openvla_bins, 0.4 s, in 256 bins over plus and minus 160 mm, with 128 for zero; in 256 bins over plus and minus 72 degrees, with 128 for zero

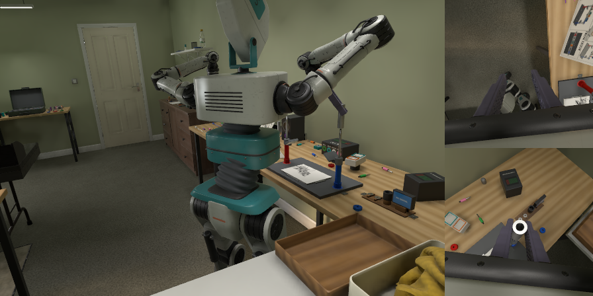R 498 -151 1165, 58 82 -2, -45 29 -85, 24. L -39 -238 1586, 7 95 29, 92 -17 35, 52. Base. Camera 576, -7 -95 -29

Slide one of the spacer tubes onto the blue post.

128 135 131 128 128 128 1 128 128 128 128 128 128 103 128 128 128
